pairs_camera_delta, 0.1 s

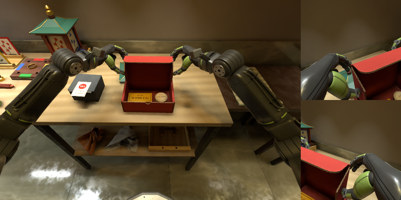R 98 -143 606, -55 31 78, -7 -94 33, 53, tips 15 12 125, 23 80 125, 6 80 125, -10 40 66, -21 39 60. L -110 -146 606, 55 33 77, -10 94 -33, 54, tips 15 -11 125, 24 -80 125, 6 -80 125, -10 -40 66, -21 -39 59. Base. Head 0 50. Camera 538, 0 -64 -77

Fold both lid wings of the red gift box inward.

R: position x=-7 y=-1 z=-1 rotation rx=+0.9 ry=-1.4 rz=-4.0 grip=-1 thumb thumb_x=+3 thumb_y=+1 thumb_z=+0 index index_x=+0 index_y=+0 index_z=+0 middle middle_x=+0 middle_y=+0 middle_z=+0 ring ring_x=+0 ring_y=+0 ring_z=-1 little little_x=+1 little_y=+0 little_z=-1 | L: position x=+7 y=+0 z=-1 rotation rx=+0.9 ry=+1.7 rz=+4.4 grip=-1 thumb thumb_x=+2 thumb_y=-1 thumb_z=+0 index index_x=+0 index_y=+0 index_z=+0 middle middle_x=+0 middle_y=+0 middle_z=+0 little little_x=+0 little_y=+0 little_z=-1 | base forward=+0 left=+0 turn_left=+0.0
